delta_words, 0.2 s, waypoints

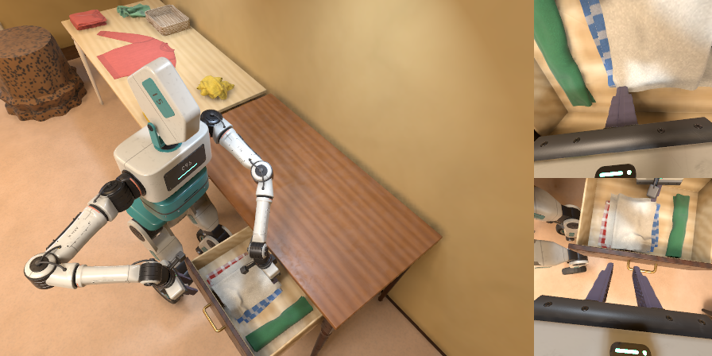R -236 1237 513, 29 93 24, 60 1 -80, 40. L 79 1443 630, 28 96 -3, -57 19 80, 0. Base. Camera 2118, 3 77 64, 100 -3 0

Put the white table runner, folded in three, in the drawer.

R right 0 L left 18 up 14 away 7 tipleft 3 open 11 B500500500
